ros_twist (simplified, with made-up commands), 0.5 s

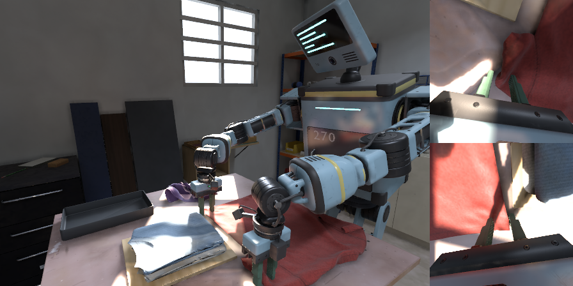R 586 -205 894, 2 1 -100, 100 1 2, 33. L 638 144 897, 5 0 -100, -100 1 -5, 35. Base. Camera 976 456 1330, -53 -82 -22, -83 55 -2

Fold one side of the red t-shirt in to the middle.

right_twist: {linear: {x: -0.007, y: 0.000, z: -0.001}, angular: {x: 0.00, y: 0.00, z: 0.00}}
right_gripper: {position: 0.023}
left_twist: {linear: {x: -0.007, y: 0.000, z: 0.000}, angular: {x: 0.00, y: 0.00, z: 0.00}}
left_gripper: {position: 0.024}
cmd_vel: {linear: {x: 0.000, y: 0.000}, angular: {z: 0.000}}
